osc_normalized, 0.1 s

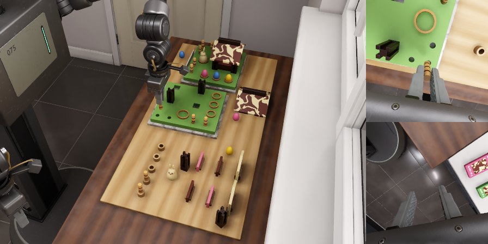R 339 -414 210, 0 0 -100, 94 -34 0, 40. L 471 169 118, 0 -1 -100, 6 -100 1, 12. Camera 857 -702 1006, -22 65 -73, 94 33 0

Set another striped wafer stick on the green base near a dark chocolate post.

[0.000, 0.000, 0.000, 0.000, 0.000, 0.000, 0.28, -0.018, 0.030, -0.039, 0.000, 0.000, 0.000, 0.79]
